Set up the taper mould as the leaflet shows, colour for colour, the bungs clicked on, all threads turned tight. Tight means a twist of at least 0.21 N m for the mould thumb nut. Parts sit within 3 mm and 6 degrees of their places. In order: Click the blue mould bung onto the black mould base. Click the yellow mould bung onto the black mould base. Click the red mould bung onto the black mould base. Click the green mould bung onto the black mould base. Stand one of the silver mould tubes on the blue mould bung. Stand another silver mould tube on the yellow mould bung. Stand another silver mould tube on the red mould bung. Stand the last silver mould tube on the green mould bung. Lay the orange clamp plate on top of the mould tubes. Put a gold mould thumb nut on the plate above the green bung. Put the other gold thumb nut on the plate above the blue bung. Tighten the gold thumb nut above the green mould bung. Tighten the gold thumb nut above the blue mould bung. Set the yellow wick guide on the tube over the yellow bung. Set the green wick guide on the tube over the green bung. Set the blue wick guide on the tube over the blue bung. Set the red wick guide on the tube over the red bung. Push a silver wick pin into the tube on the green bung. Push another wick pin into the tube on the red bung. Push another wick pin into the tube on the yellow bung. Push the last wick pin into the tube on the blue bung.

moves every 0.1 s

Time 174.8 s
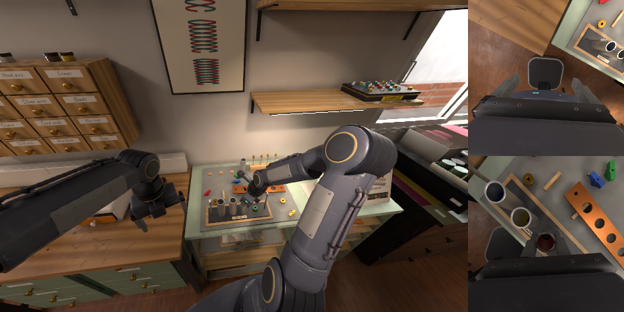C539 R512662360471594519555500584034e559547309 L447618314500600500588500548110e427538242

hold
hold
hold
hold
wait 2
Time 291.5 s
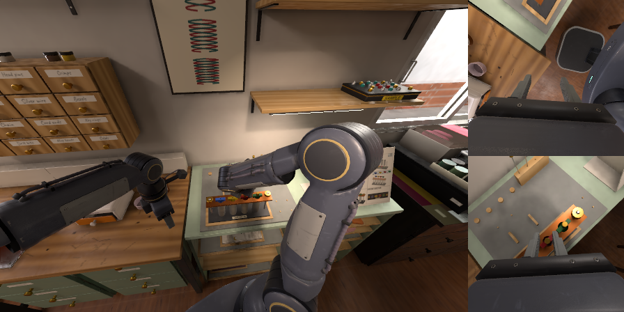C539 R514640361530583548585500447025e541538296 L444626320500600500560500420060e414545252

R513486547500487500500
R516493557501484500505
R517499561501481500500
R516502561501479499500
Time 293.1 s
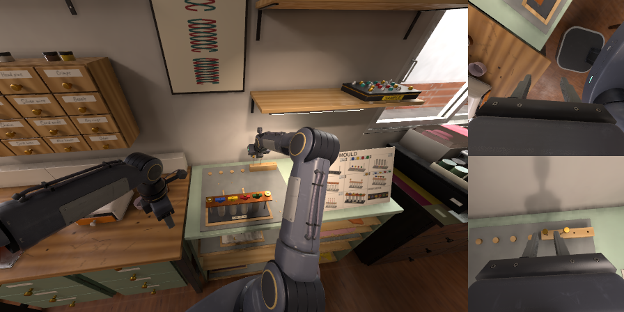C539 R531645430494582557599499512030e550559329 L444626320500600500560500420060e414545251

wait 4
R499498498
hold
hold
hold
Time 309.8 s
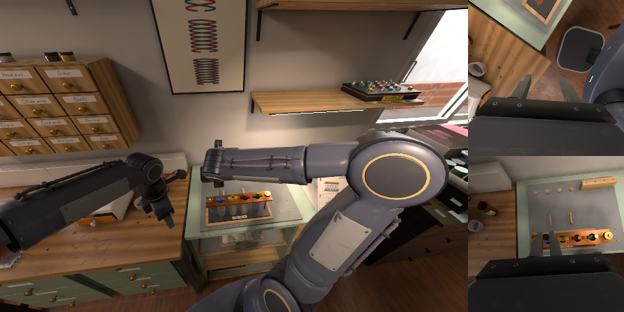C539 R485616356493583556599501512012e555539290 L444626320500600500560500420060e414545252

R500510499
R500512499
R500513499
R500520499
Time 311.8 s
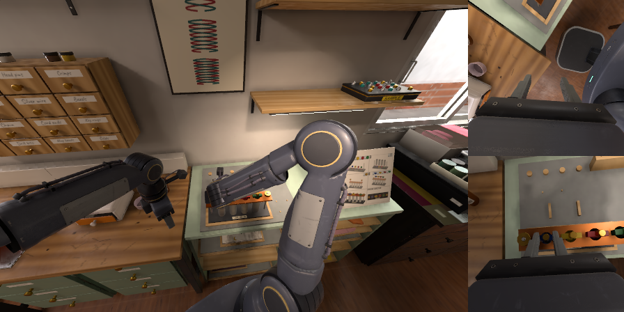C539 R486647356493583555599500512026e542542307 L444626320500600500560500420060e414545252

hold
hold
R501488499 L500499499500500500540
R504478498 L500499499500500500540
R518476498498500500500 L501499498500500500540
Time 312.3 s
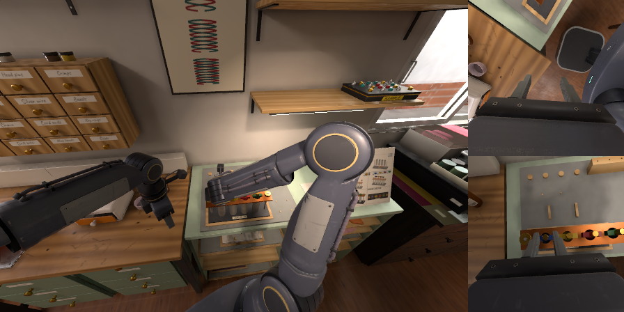C539 R487641356493583555599500512026e545541304 L444626320500600500560500420062e414545252

R535480498496500499500 L501500499500500500540
R550486497494500499500 L501500499500500500540
R560490496493500499500
R565493496492500499500 L500499499
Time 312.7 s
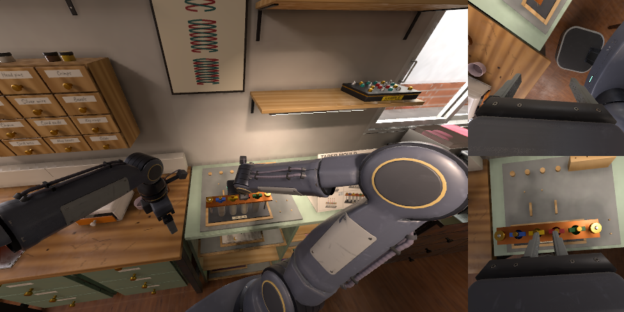C539 R507635355494588548599500512026e559539285 L444626320500600499560500420101e414545252

R564496495490500498540
R563498495490500498540
R564499495489499498540
R565500494489499498540
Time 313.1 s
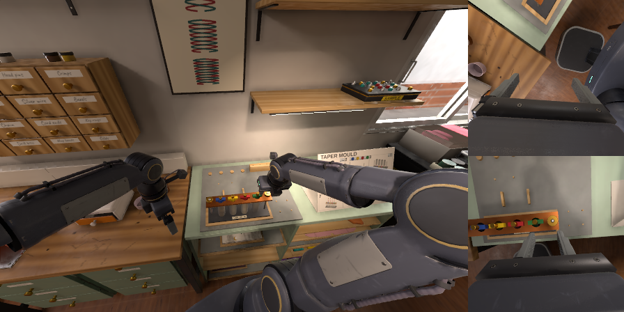C539 R539634353496595532599500512052e563539271 L444626320500600499560500420110e414545252

R564500494489500498540
R564500494489500498540
R566501495489499498540
R565502495489499498527
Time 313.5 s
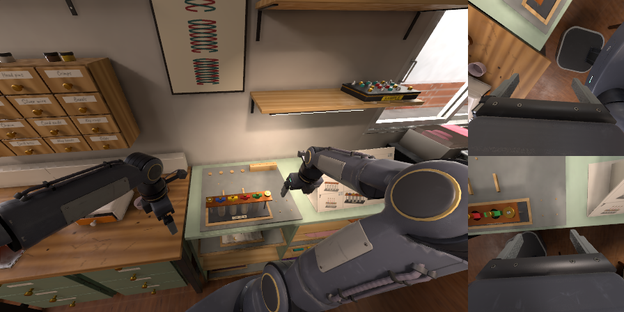C539 R567635351497599516599501512105e561538273 L444626320500600499560500420110e414545252

R564502495490500498500
R560502495491500498500
R558502495493500498500
R550501496495500498500
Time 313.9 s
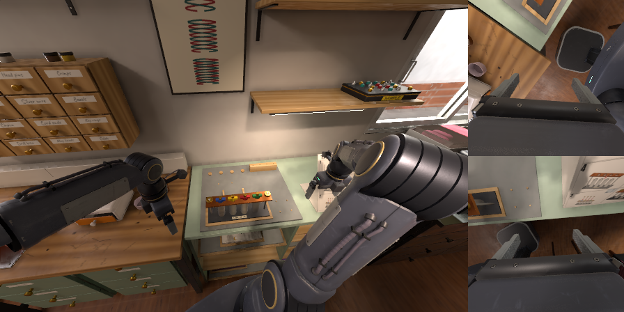C539 R593636349499600504599501512110e559539286 L444626320500600499560500420110e414545252

R540501496496500498500
R527501497
R517500498498500499500
R509499499
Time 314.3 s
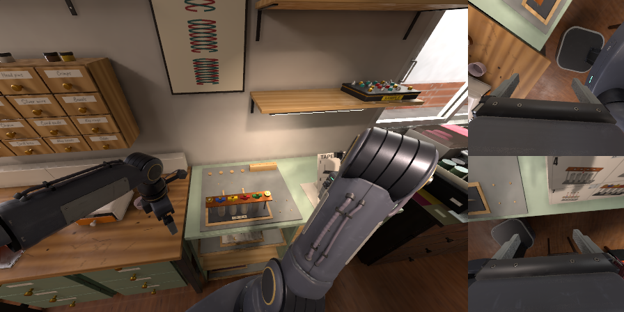C539 R604636349500600500599500512110e559541296 L444626320500600499560500420110e413545252

hold
hold
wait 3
R499499498
hold
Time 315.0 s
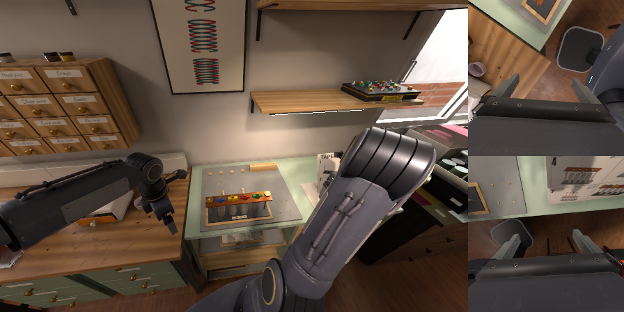C539 R604636349500600500599500512110e559541296 L444626320500600499560500420110e414545252

hold
hold
hold
hold
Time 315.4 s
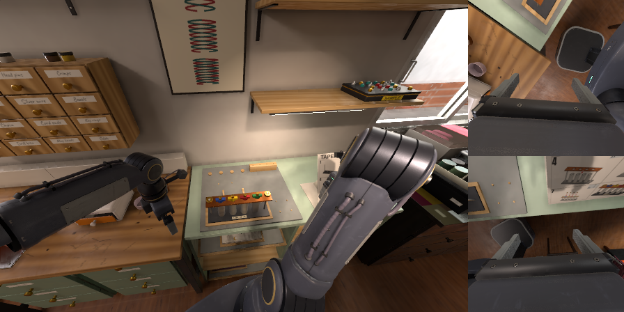C539 R604636349500600500599500512110e559541296 L444626320500600499560500420110e414545252

hold
hold
hold
hold
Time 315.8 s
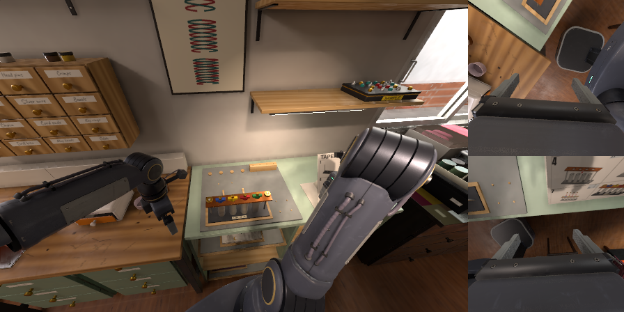C539 R604636349500600500599500512110e559541296 L444626320500600499560500420110e413545252

done
